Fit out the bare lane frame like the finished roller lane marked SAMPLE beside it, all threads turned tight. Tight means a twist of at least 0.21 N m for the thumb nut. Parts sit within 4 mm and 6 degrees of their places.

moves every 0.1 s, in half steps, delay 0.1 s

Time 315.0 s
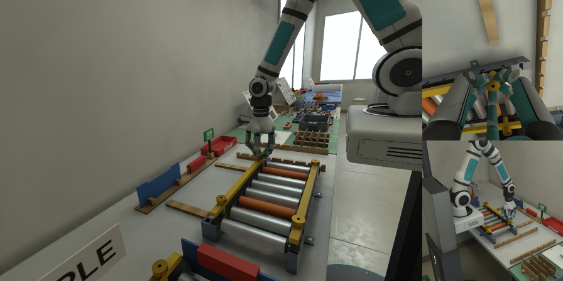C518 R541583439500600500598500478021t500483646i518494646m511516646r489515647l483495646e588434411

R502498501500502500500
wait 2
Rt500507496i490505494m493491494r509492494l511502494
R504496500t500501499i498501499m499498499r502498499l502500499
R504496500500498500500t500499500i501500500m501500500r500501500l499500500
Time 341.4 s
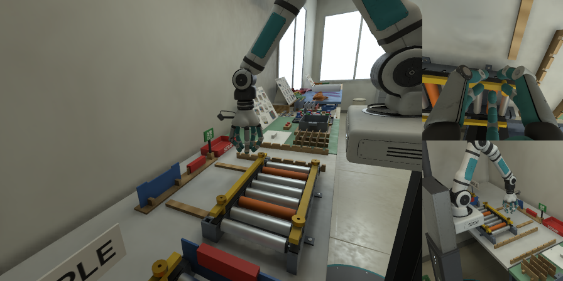C518 R527575435500600500598500522037t500474646i525492646m516521647r484521647l475492647e586434408

Rr500501500l499500500
Rt500491504i512496504m505507503r495508503l487496504
Rt500470507i539487506m517524506r483524506l457486505
Rt500454504i562480498m529539503r473537503l434479496
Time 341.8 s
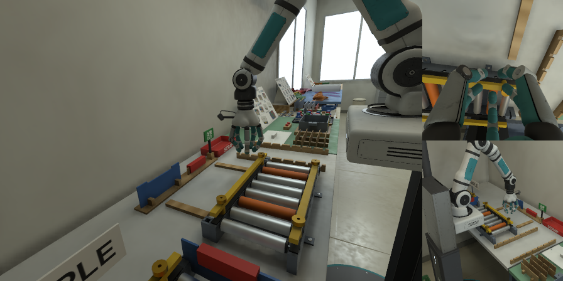C518 R527575435500600500598500522046t500468649i532490649m518525648r482525649l468490649e586434408

Rt500450497i567478484m529540498r469542497l436479485
Rt500466494m522531494r478531494l452484478
Rt500480494i524492487
Rt500492497i512496491l487496490
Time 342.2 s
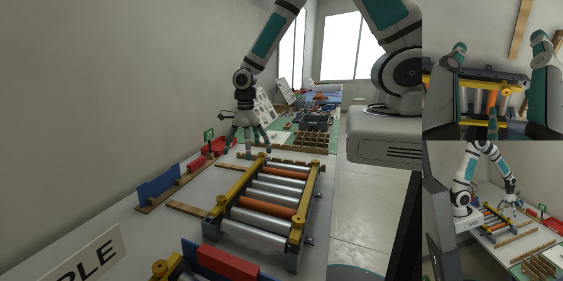C518 R527575435500600500598500522155t500414648i601467638m550569649r450569649l396466637e586434408

Ri509497492m502502499l494498495
Rt500501500
R500498500500496500500t500504500m499499499r500499499
R491498496500476500500t500507500m497496499r503496499
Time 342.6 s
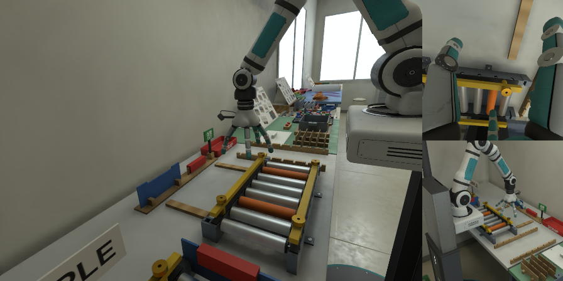C518 R527575435500600500597500522158t500410646i611464630m553572647r448573647l387463629e586434408

R479498493502452501500t500509500m495494500r504493500
R466498492503426499500t500510500m495492500r505492500
R456498490501410498500t500509500m494492500r506492500
R451498488501402498500t500507500m494491500r506492500
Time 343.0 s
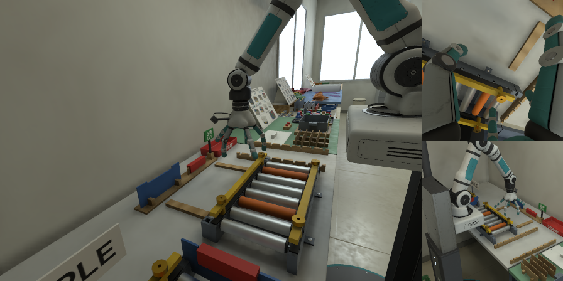C518 R521575434500600501580499560142t500422647i612463629m547564647r453564647l387463629e583435407

R451500488501400498500t500505500m494492500r506492500
R451498488501398498500t500505500m494491500r507491500
R453498489501398498500t500506500m493491500r507491500
R453498489499400497500t500507500m493491500r507491500
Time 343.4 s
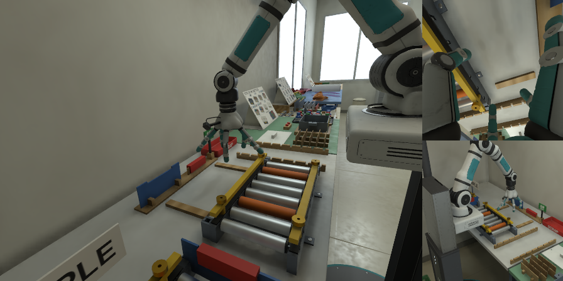C518 R510575431501600502519497598120t500429647i612463629m539554647r461554647l387463629e577438407

R451498488499400497500t500508500m493491500r506491500
R451498488499400497500t500508500m493491500r506491500
R453498489499400497500t500508500m493490500r507491500
R453498489499398497500t500508500m493490500r507491500
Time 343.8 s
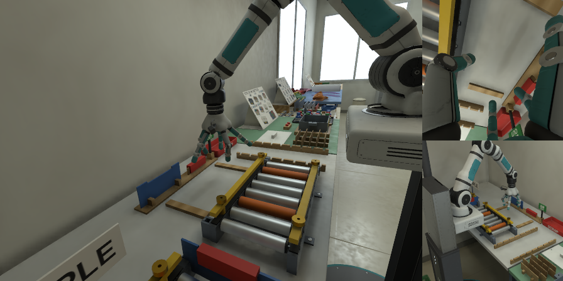C518 R499575428502600503447498585096t500439647i612463629m531543647r468543647l387463629e571442406

R453498489500398496500t500508500m493490500r507490500
R451498488500400496500t500509500m493490500r507490500
R452498486500400496500t500510500m493490500r507490500
R453498489500400496500t500511500m493491500r507490500
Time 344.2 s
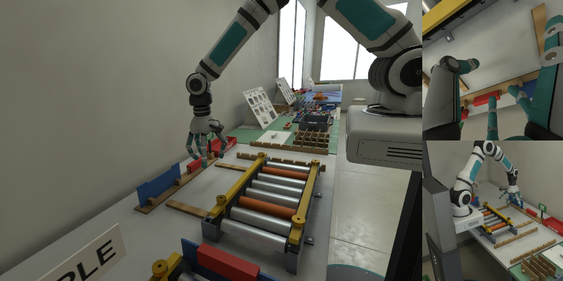C518 R488575426503600504404502527070t500450647i612463629m523531647r477532647l387463629e564447405

R453498489498398495500t500511500m493491500r507490500
R451498488498398495500t500511500m493490500r507490500
R451498488498400495500t500511500m497495500r504495500
R451498488498400495500t500511499m497495499r504495499
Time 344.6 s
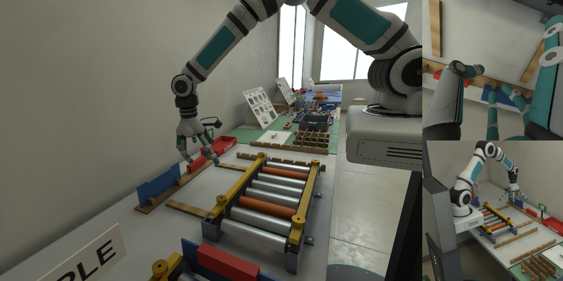C518 R477575423504600506411506454042t500464647i612463629m515521647r485521647l387463629e558453404

R453498489498400495500t500511499m497496499r503496499
R453498489499400493500t500511500
R453498489499398493500t500502499i500500501m497497498r503496498
R452498486499398493500t500510494i498501502m493490494r507490494l503501502
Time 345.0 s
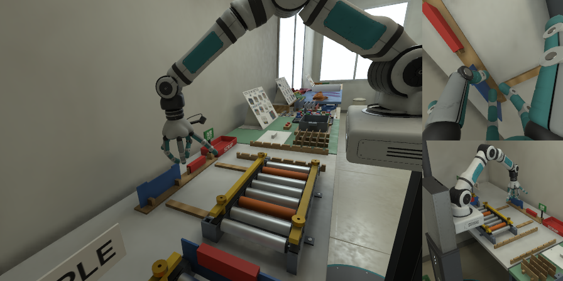C518 R466575421505600507466508406026t500477646i612463629m512516646r488516646l387463629e552460402

R452498486497400492500t500502500i500500501m500500501r500500501l500501500
R453498489497400492500t500503500m500499500r500499500l500501500
R453498489497400492500t500509496i496501504m496494496r504494496l503501503
R453498489497402492500t500497502i501500499m502503502r498503502l499499499
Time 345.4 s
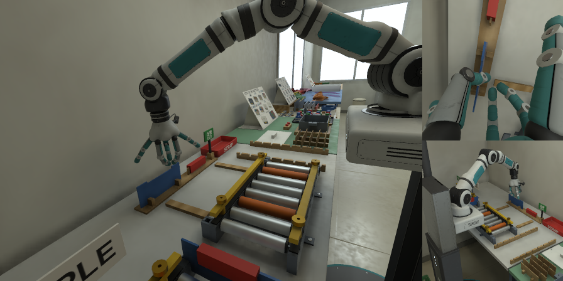C518 R456575418505600508539506408018t500481645i612464630m510513645r490513645l388464630e546469401

R457500488497408492500t500497502i501500499m502503502r498503502
R468508493498432495500t500502499i499500500m499499499r501499499l502500501
R482514497497460497500t500499501i503499497m502503501r498503501l499500499
R494510498498482499500t500498502
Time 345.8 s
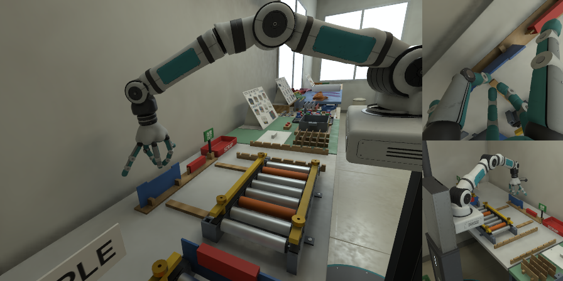C518 R447576416506599509583501444015t500484644i609465633m509512644r491512644l390464631e540480400

R502502501i504499496
Ri504499496
hold
R502500501i502499498
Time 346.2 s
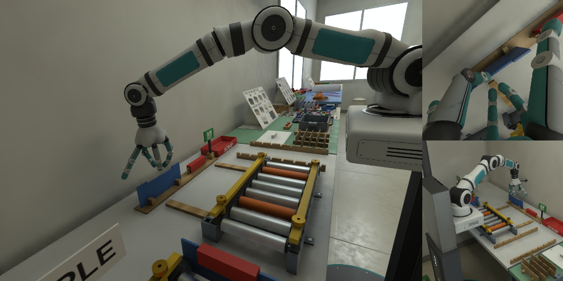C518 R447577416506599509586500448023t500480647i610464632m511516646r489516646l388464630e539482400

R502516501i502499498
R504532500i504499497
R504544500
R504546502i502499498
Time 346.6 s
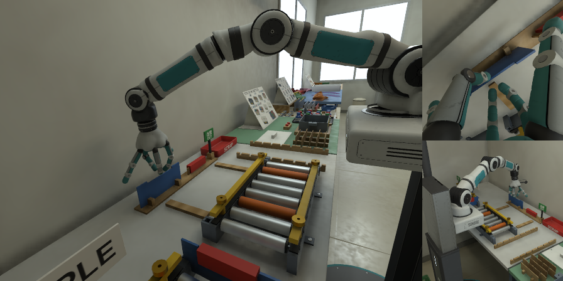C518 R447582416506599509586500448023t500480647i612464630m512516646r488516646l388464630e539483400

R504540502
R504532502
R502516501
hold
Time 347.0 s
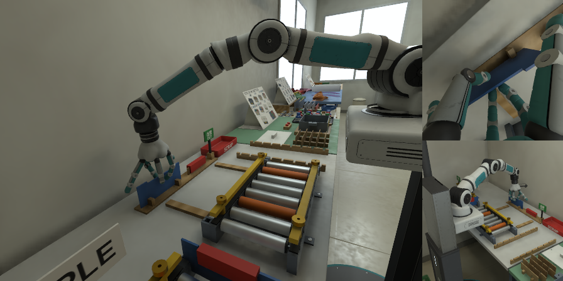C518 R447591416506599509586500448023t500480647i613463629m512516646r488516646l388464630e537488400

hold
hold
Rt500504500m499498501r502498501
Rt500505500m498497501r502497501
Rt500505500m497496500r503496500
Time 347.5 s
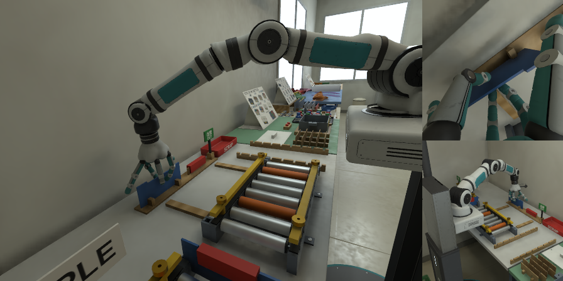C518 R447591416505599509586500448021t500482647i613463629m511515647r489515647l388464630e537489400

Rt500505500m496495500r504495500
Rt500505500m496495500r504495500
Rt500505500m496495500r504495500
Rt500506500m496495499r504494499
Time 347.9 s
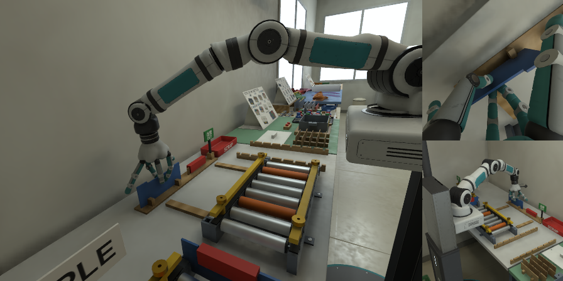C518 R447591416505599509586500448009t500488647i613463629m508510647r493510648l388464630e537489400

Rt500506499m495494501r505493501
Rt500503498m495493500r505494499
Rt500509494i497501502m494492493r507491492l503501503
Rt500515490i494502505m490488488r510487487l506502505
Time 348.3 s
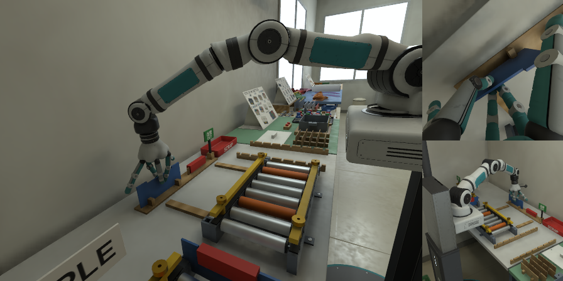C518 R447591416505599509586500448004t500490648i613463629m507507651r494507650l388464630e537489400

Rt500517488i494502505m490488487r510487487
R504480502t500518489i494502505m489487489r511486489l506502505
R504454500t500517490i494502505m490487490l506502505
R510426502499502502500i494502505l506502504
